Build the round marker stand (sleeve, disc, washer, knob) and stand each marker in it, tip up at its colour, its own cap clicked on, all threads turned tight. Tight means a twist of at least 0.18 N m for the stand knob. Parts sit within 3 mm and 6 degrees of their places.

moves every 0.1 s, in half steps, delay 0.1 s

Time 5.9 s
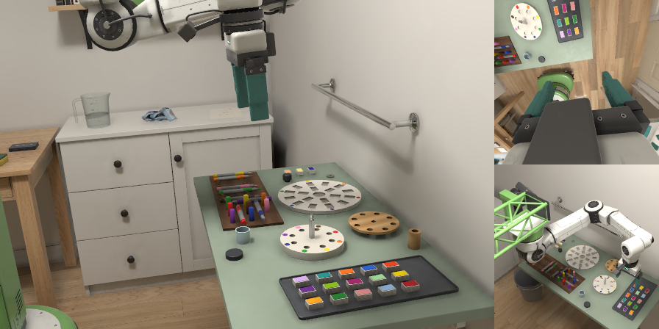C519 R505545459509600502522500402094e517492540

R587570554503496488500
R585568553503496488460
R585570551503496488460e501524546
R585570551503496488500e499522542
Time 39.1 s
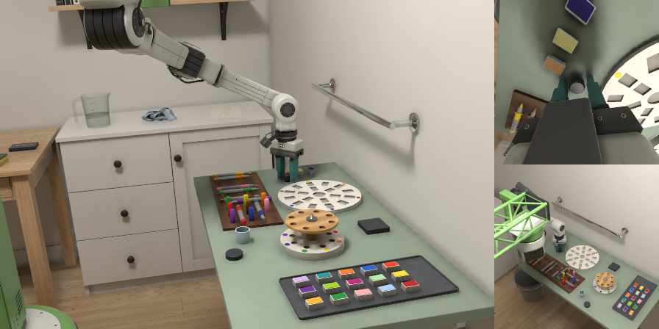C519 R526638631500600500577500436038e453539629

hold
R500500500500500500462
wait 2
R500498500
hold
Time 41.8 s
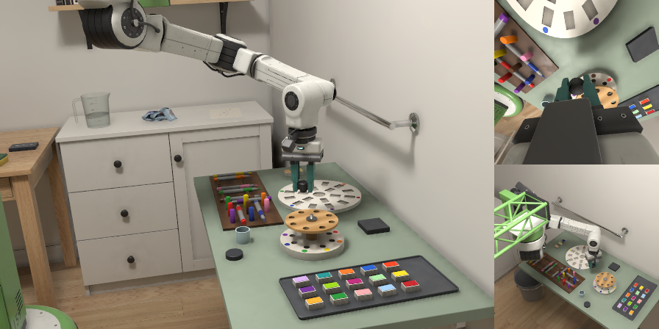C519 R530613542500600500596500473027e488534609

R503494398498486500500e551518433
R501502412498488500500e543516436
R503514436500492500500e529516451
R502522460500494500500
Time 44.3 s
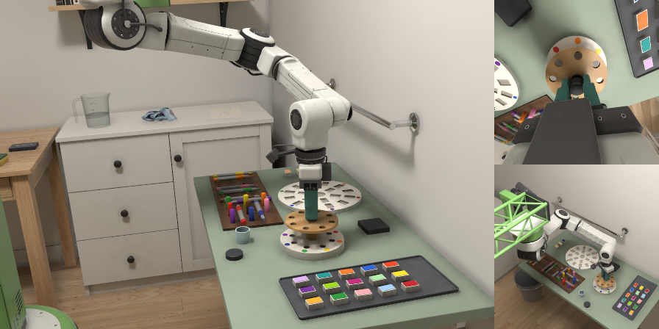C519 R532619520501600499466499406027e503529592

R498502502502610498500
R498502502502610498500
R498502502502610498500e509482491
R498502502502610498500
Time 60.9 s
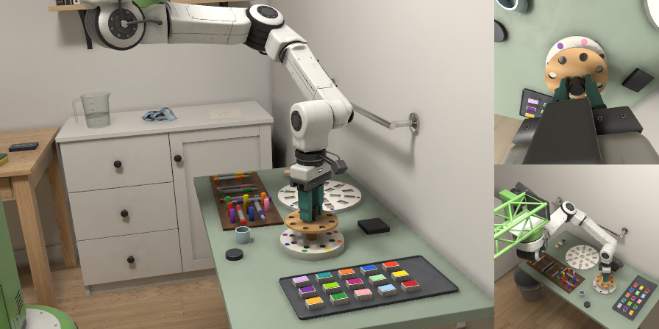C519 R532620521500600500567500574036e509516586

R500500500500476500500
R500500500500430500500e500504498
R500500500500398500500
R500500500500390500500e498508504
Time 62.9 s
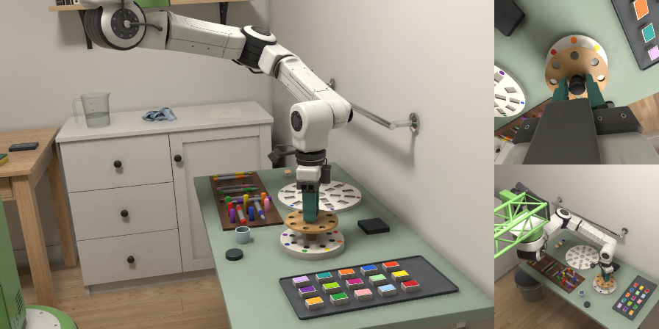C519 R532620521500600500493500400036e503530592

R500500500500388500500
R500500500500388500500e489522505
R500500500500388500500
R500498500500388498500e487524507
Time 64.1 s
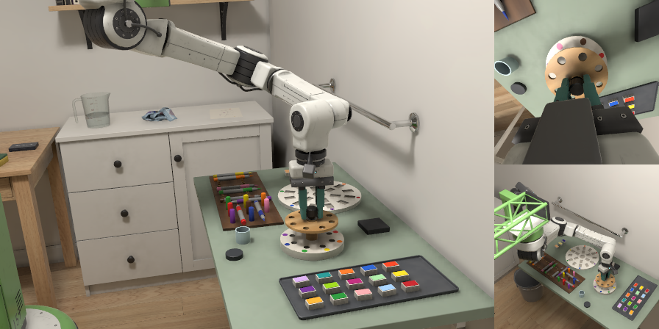C519 R532620521500600500600500502027e498541593

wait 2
R498500500500546500500
R498500500500592500500e514472498
R498500500500610500500
R498500500500612500500e515470496
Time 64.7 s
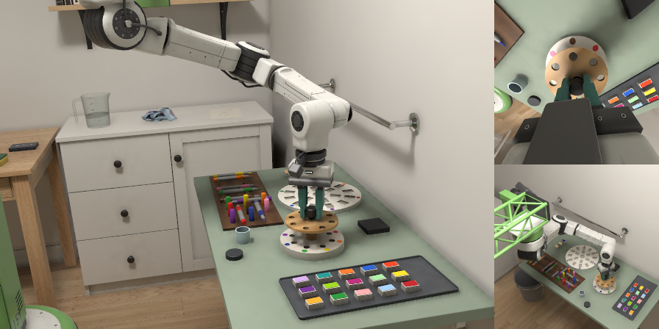C519 R532620521500600500587500450027e500537593

R498500500500614500500
R498500500500614500500e513472495
R498500502500612498500
R498500502500612498500e511476493
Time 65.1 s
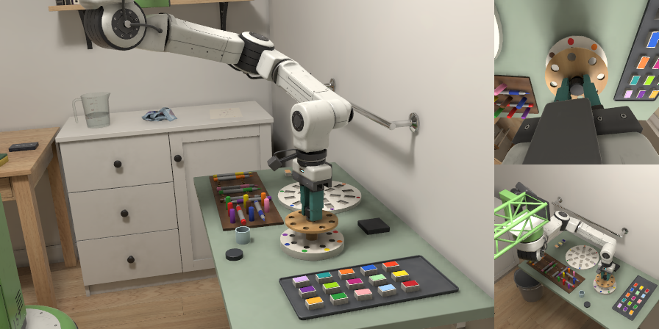C519 R532620521500600500521500402027e503531592

R498500502502612500500
R498500502502612500500e511476491
R498500502502612500500
R498500502502612500500e509480493
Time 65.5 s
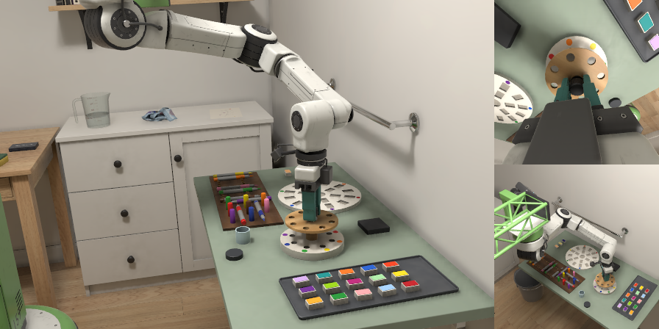C519 R532620520500600499441500419027e505526591

R498500502502614500500
R498500504502614498500e509480491
R498500504502612498500
R498500504502612498500e507484493
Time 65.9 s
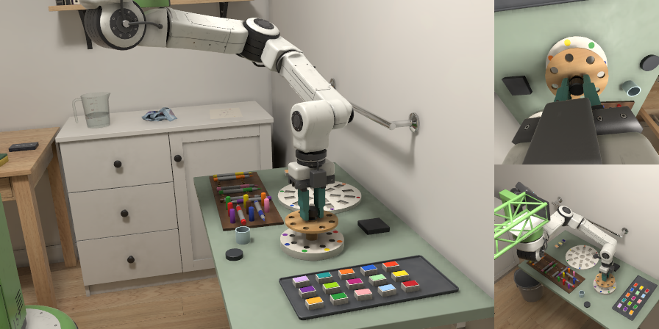C519 R532620520500600499401500490027e506523589

R500500504502612498500
R500500504502612498500e507482493
R500500504500612498500
R500500502500612498500e504484496
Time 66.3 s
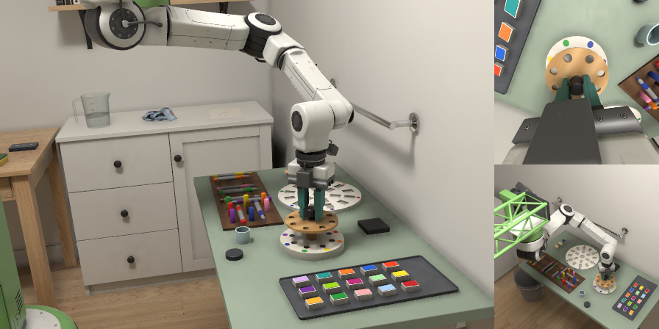C519 R532620520500600500426500567027e508520588

R500500502500612498500
R500500502500612498500e505486494
R500500502500614498500
R500500502500614500500e505488492
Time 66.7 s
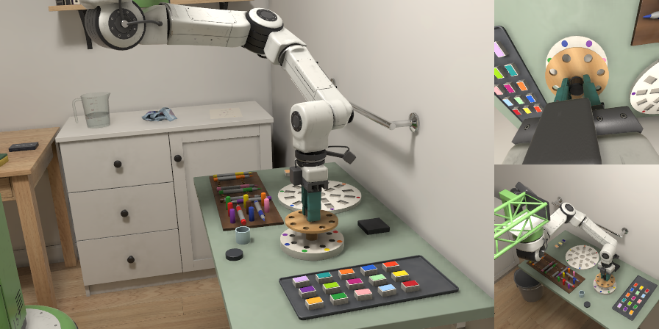C519 R532620520500600500501500600027e509517587

R500500502500612500500
R500500502500604500500
R500500502500566500500
hold
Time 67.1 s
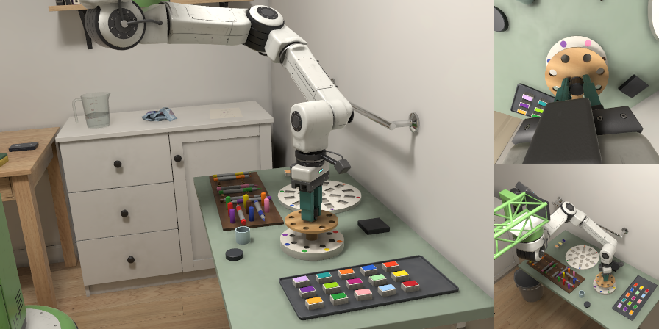C519 R532620521500600500565500576027e509516586

R500500500500504500500
hold
hold
R500500500500500500510
R500500500500500500509
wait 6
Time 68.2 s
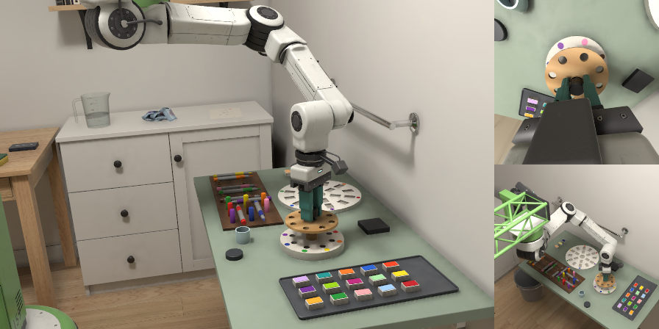C519 R532620521500600500566500575030e509516586

hold
hold
R500498500500492500500e502490498
R500498500500452500500e502494496
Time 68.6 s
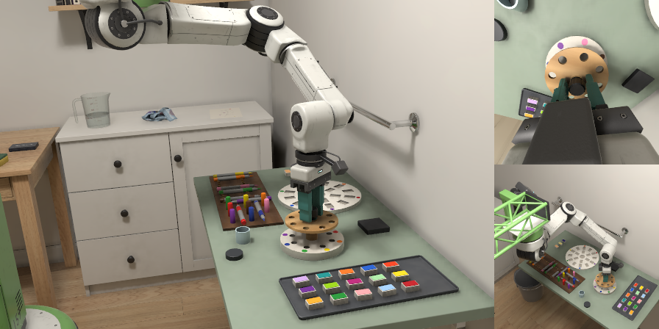C519 R532620521500600500564500577036e509516586

R500500500500410500500
R498500500500390500500
R500500502500386500500e498506504
R500498500500384500500
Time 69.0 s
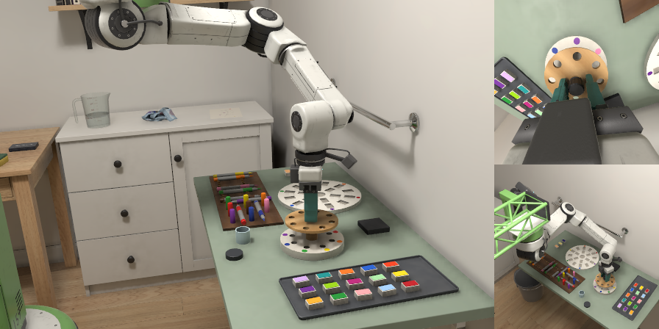C519 R532620521500600500495500600036e509517587

R500498498500384500500
R498500498500386500500e495514506
R500500500500386500500
R500500500500386500500e495512506
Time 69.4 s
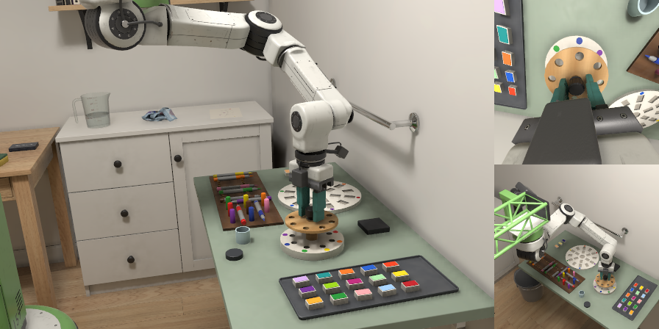C519 R532620521500600500421500562036e507520588

R498500502500386500500
R500500500500386500500e495510506
R500498500500384500500
R500498498500384500500e496514504
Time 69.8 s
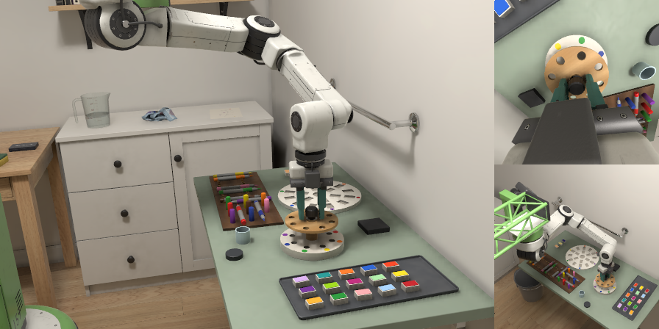C519 R532620521500600500402500481036e506523589

R498500500500386500500
R500500500500386500500e493516505
R500500500500384500500
R500500500500386500500e491518507
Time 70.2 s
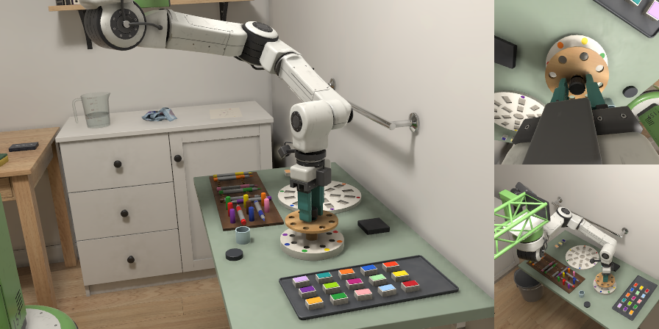C519 R532620521500600500451500413036e505527591

R500500500500386500500
R498498500500386500500e491518507
R500498500500384500500
R500500500500384500500e489522507
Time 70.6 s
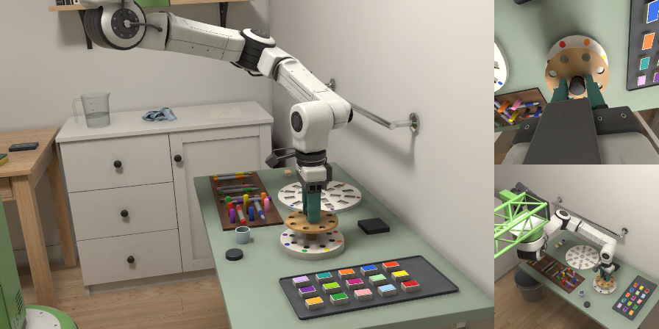C519 R532620521500600500533500406036e503531592

R500500500498386500500
R500500500500386500500e487526507
R500500500500386500500
R500500498500386500500e486530502
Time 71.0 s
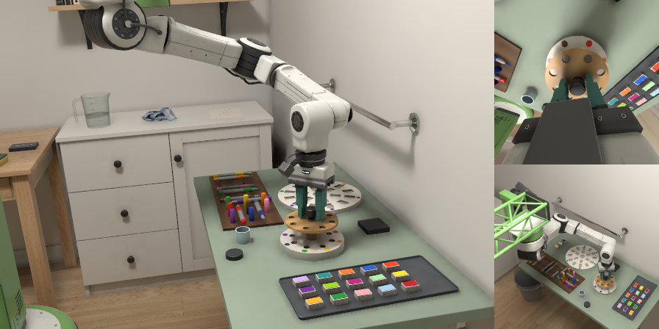C519 R532620521500600500593500463036e500538593

R498498500500392500464
R498498500500432498500
R500500500500476498500
hold
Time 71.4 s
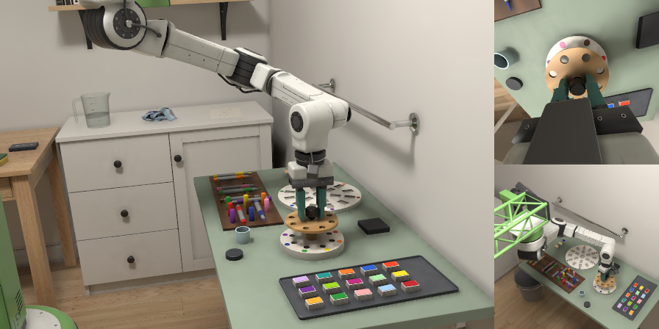C519 R532620521501600500599499514036e497542594

R500500500
hold
hold
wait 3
R498500500500546500500e510480499
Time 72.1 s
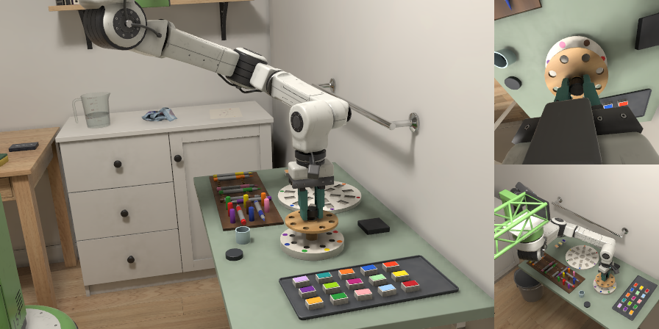C519 R532620521501600500599499514027e497542594

R498500500500594500500
R498500500500612500500e517468496
R498500500502614500500
R498500500502614500500e515470494
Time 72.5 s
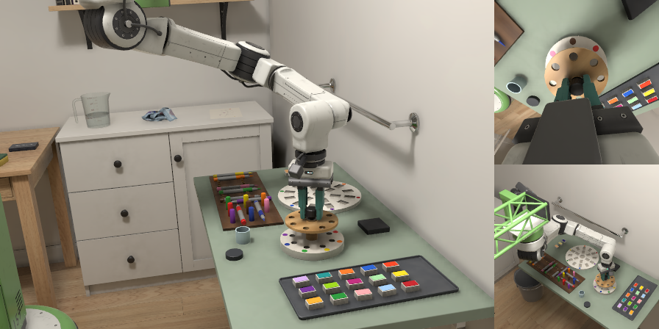C519 R532620521501600500587499451027e501536593

R498500500502614500500
R498500500502614500500e513472493
R498500502502612500500
R498500502502612500500e513474491
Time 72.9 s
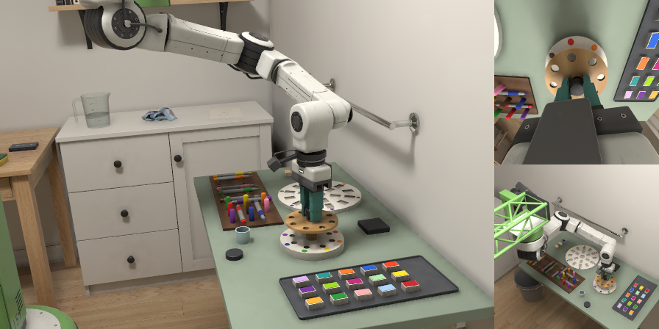C519 R532620521501600499521499402027e503530592

R498500502502614500500
R498500502502614500500e511478491
R498500502502614500500
R498500502502614498500e509478493
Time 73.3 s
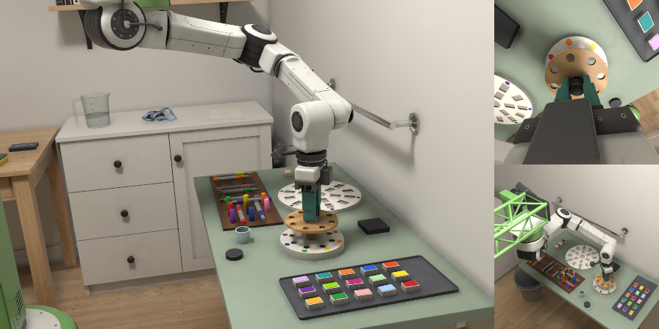C519 R532620520500600499441499419027e505526590

R498500502502612498500
R498500504502612498500e509478491
R498500504502614498500
R498500504502614498500
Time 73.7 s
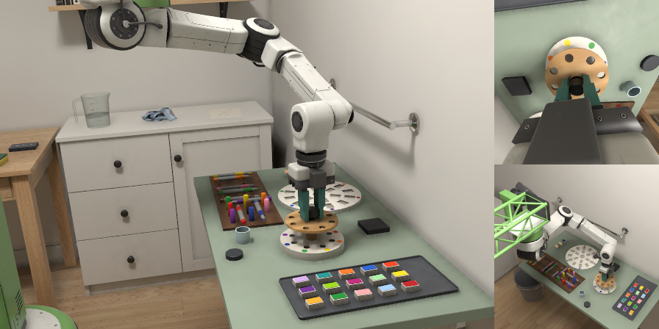C519 R532620520500600499400500490027e507522589

R500500504502614498500e507482493
R500500504502614498500
R500500504500614500500e505486494
R498500500500616500500
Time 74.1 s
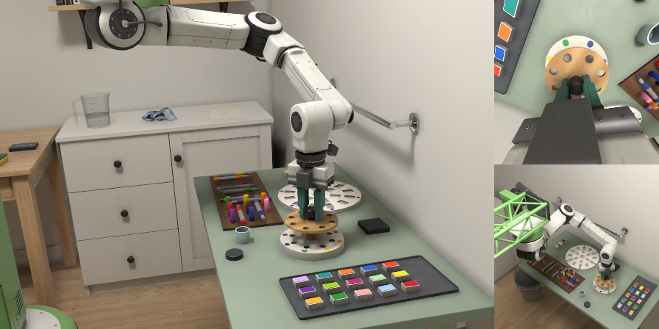C519 R532620521500600500426500567028e508519587

R496500500500616500500e505488494
R498500502502616500500
R498500502502610500500e505486494
R498500502500570500500
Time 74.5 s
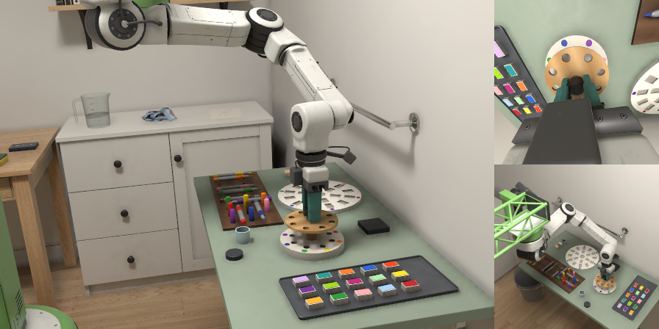C519 R532620521500600500500500600028e509517586

hold
R500500502500506500500
hold
hold
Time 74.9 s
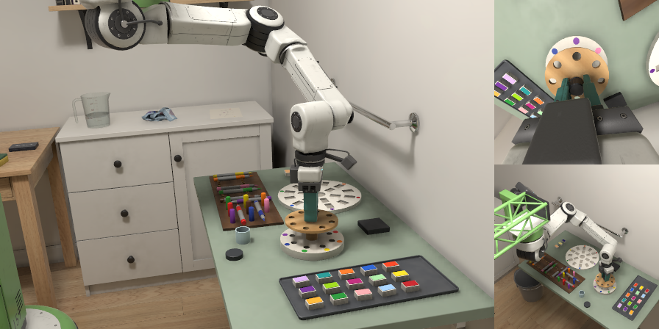C519 R532620521500600500521500598027e509517586

R500500502500548500500
R500500502500586500500e502494496
R500500502500566500500
R502500500500526498500
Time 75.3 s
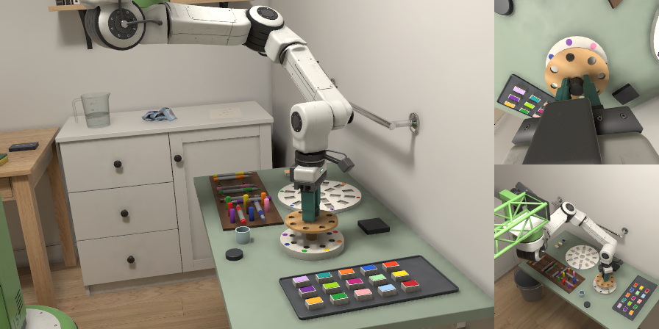C519 R531620521500600500554500584027e509516586

R502500500500508498500
hold
R502500500500504500510
hold
hold
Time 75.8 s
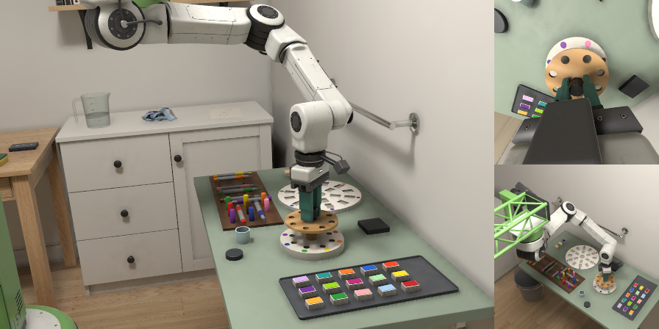C519 R531620521500600500558500581027e509516586

hold
hold
hold
R500494498
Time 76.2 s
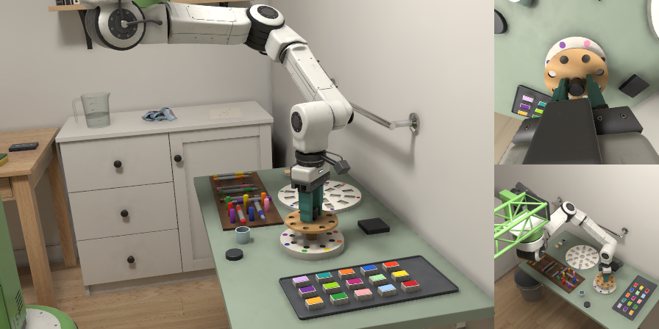C519 R532620521500600500559500581037e509516586

R500472500500498498500
R497448506500492498500
R491446523496470496500
R488458539495446491500e476458552
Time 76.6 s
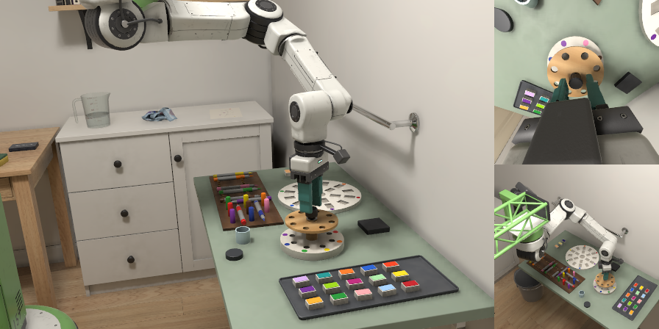C519 R531612523502600499551500586037e507510590

R484474551495434487500e473466549
R482486552497432488479e471474547
R484492555497432488500
R484496555500432486500
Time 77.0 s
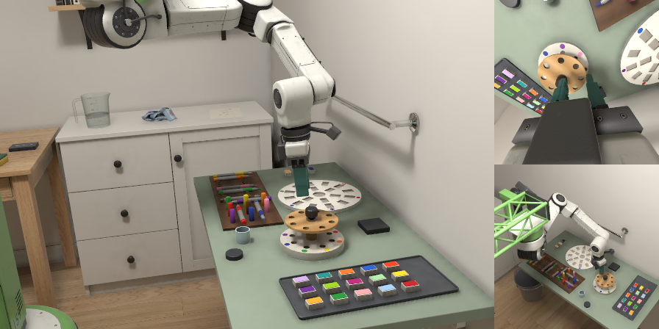C519 R528608534512599500503500600037e501504600

R484496555501432486500
R484498555503432488500
R482500556505432488500e482504522
R482502558507432489500
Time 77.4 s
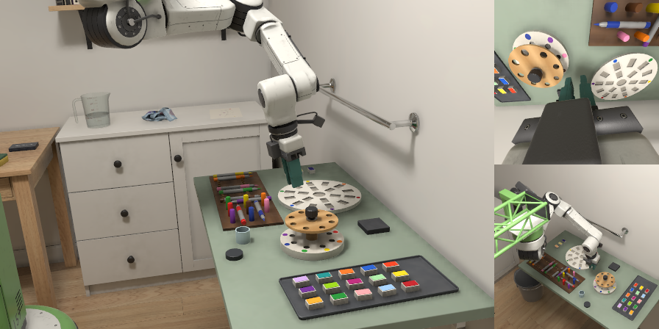C519 R524608546520598510454500589016e496505607

R482502558509432489500
R480502558509432489500
R478504558511432491500
R478504558513432493500
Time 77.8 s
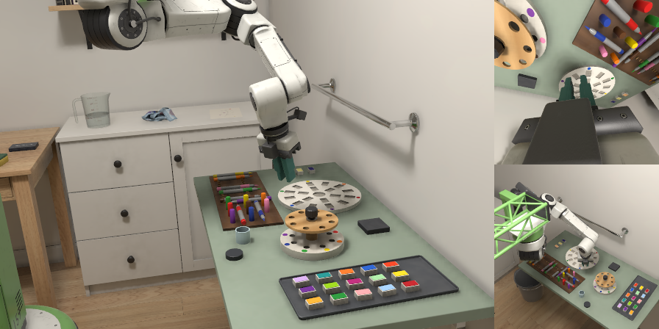C519 R519608559518595526417500555016e492509611

R478504556513432495500
R476504558513432495500e489516509
R474506558514432498500
R474508556514432500500
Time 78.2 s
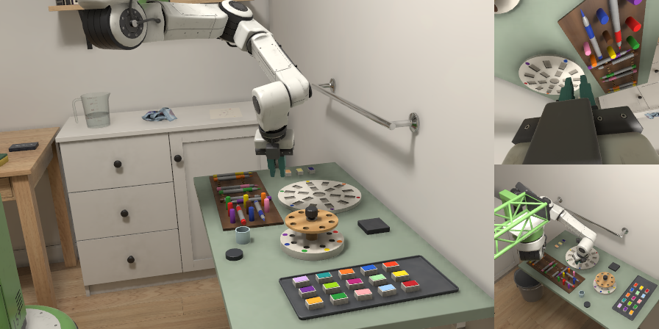C519 R514610571503591541400500507016e489513614

R472508555514432501500
R472508553514434503500
R472508551513434505500
R472510551512432505500e476522516
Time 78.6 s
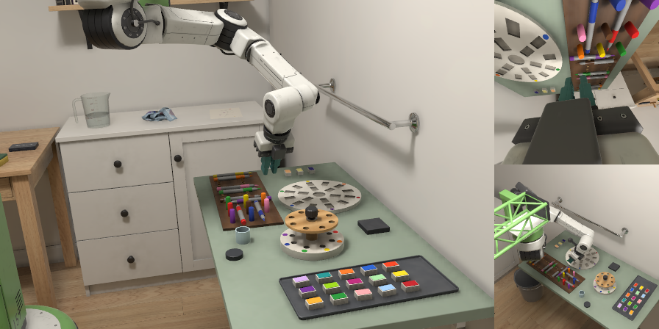C519 R508612583478586546409500458016e484519618

R472512551511432507500
R471512547511434509500
R473512545509434509500
R473514545507432511500
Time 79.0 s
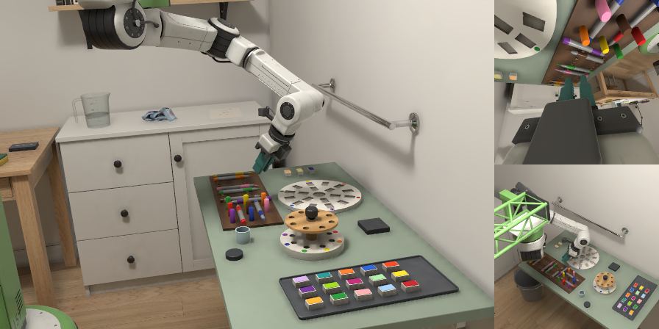C519 R502614594452581534442500419016e477525621

R473516545507432513500e466530514
R473520543505434513500e466530512
R475522542503434512500e465534510
R478526538501438512500
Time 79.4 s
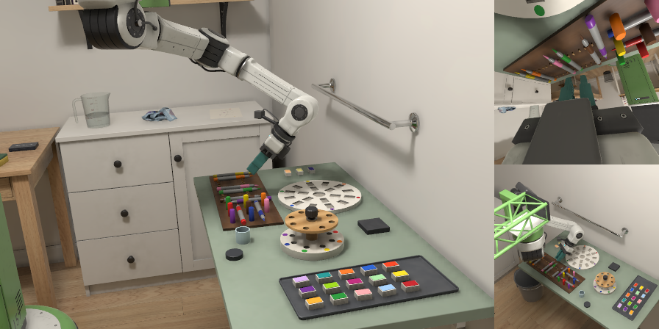C519 R496618603434574507489500401016e469532624

R485534529501452510500
R490536519501468506500
R495522508500486502500
R498506502500496500500
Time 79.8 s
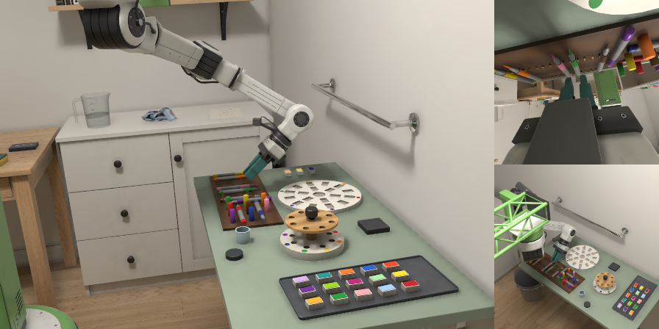C519 R494625607430571489515500401016e466539623

R500500500
hold
R500504500
R498518496
R497534494
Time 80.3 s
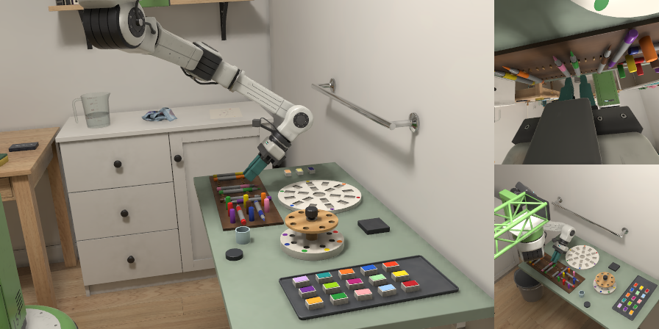C519 R494626608430571489516500401016e466540623

R496540496
R498536500
R500522500
hold
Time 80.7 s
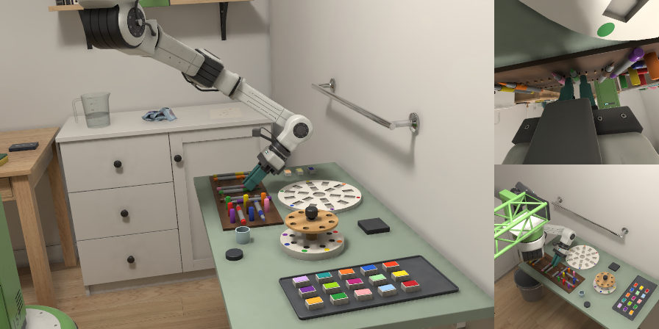C519 R493634607430571489516500401016e467545620

hold
R500500500500500500484
hold
hold
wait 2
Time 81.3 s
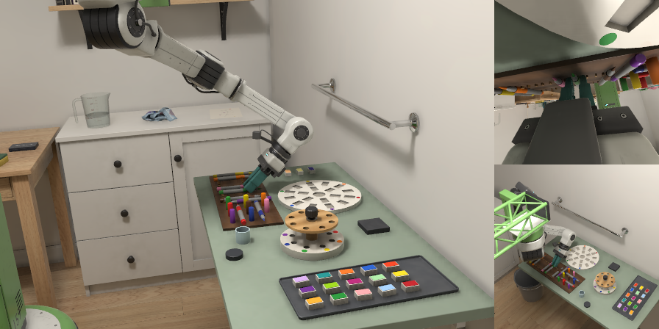C519 R493634607430571489516500401012e467545620

hold
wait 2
R500474496500502498500
R503450488501504494500e485460527
R512438463502508482500e480448534
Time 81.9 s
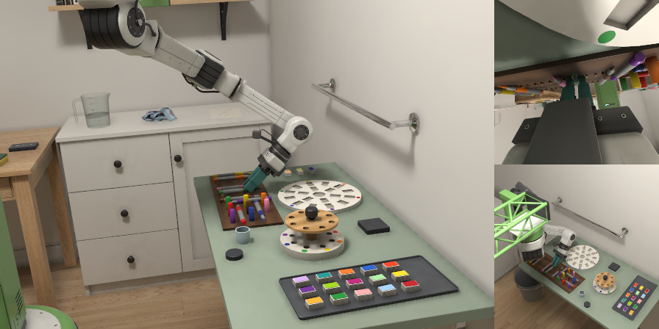C519 R494630606431572490514500401011e466541623

R521438438503514470500e478448532
R527438420502520460500e481452526
R532440411501522456500e488458519
R532444405499522456500e497466512
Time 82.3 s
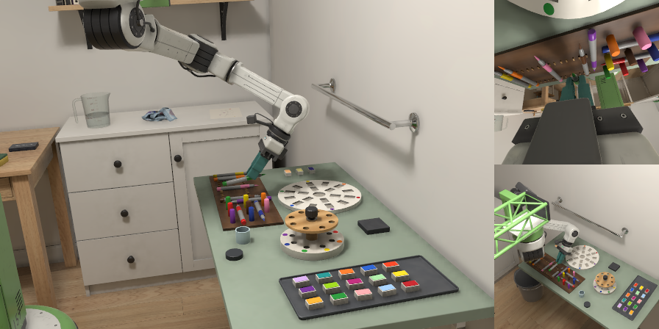C519 R498617592450586499502501400011e462531628

R532446405497522455500e503472506
R535448403493524455500e510478501
R535448399491524455500
R535450397491524453500
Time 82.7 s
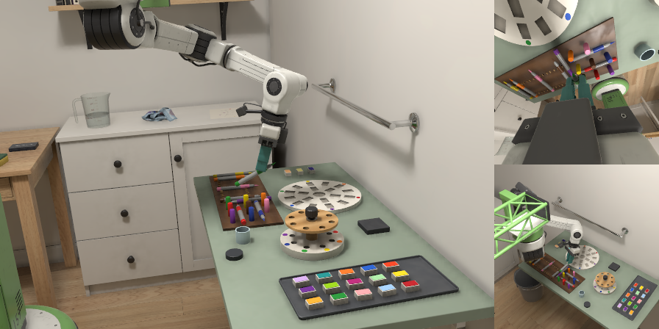C519 R506606572482598503485500401011e464526629

R535452395489524453500
R536456393485526452500e524504486
R536458391483526452500e526512483
R536460389481526454500e526522481
